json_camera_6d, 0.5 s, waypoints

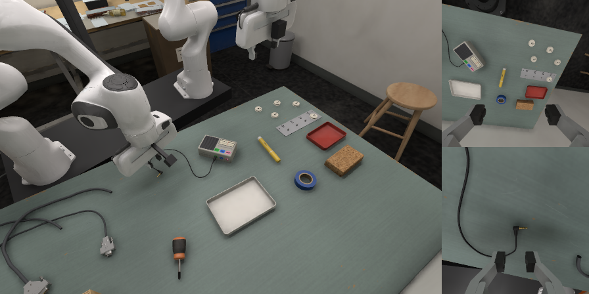R -210 42 701, 5 66 75, -59 62 -51, 26. L 126 -286 647, 5 66 75, 74 -52 41, 80. Camera 1399, -5 -66 -75
{"right": {"position": [-0.210, 0.042, 0.701], "rotation": [0.804, 0.420, -0.422, -0.593, 0.620, -0.514], "gripper": 0.026}, "left": {"position": [0.126, -0.286, 0.647], "rotation": [-0.666, -0.535, 0.520, 0.745, -0.523, 0.415], "gripper": 0.080}}

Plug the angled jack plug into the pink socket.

{"right": {"position": [-0.212, 0.071, 0.734], "rotation": [0.829, 0.392, -0.400, -0.558, 0.640, -0.528], "gripper": 0.026}, "left": {"position": [0.126, -0.286, 0.647], "rotation": [-0.666, -0.535, 0.520, 0.745, -0.523, 0.415], "gripper": 0.080}}
